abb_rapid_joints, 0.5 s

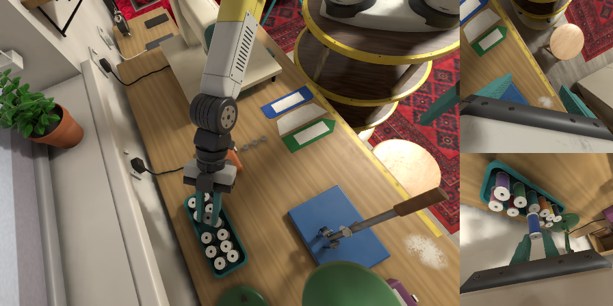R joints 27 60 19 60 -11 18 -23, 922 -354 143, 70 6 -71, -9 100 0, 27. L joints -9 25 0 96 -10 60 14, 606 99 272, 0 0 -100, 0 100 0, 110. Camera 948 -224 686, -35 -22 -91, -32 94 -11
T_ROB_R: MoveAbsJ [26.5,60.5,19.4,59.5,-11.3,17.7,-23.1], vmax, fine, tool0;
T_ROB_R: g_MoveTo 26.9;
T_ROB_L: MoveAbsJ [-9.0,25.3,-0.1,95.7,-10.2,60.3,14.0], vmax, fine, tool0;
T_ROB_L: g_MoveTo 110.0;

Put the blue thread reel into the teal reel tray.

T_ROB_R: MoveAbsJ [27.2,67.8,22.1,45.3,-11.4,24.9,-27.2], vmax, fine, tool0;
T_ROB_R: g_MoveTo 22.1;
T_ROB_L: MoveAbsJ [-9.0,25.2,-0.1,95.7,-10.2,60.4,14.0], vmax, fine, tool0;
